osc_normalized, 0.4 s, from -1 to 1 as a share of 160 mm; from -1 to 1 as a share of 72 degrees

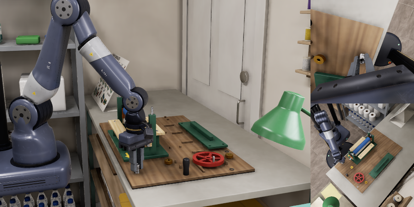R 376 -172 915, 0 1 -100, -87 -50 0, 18. Base. Camera 111 -1284 1415, 28 93 -25, 96 -29 -1

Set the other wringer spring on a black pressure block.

[0.013, 0.025, 0.268, -0.003, 0.002, 0.028, 0.73, 0.000, 0.000, 0.000]
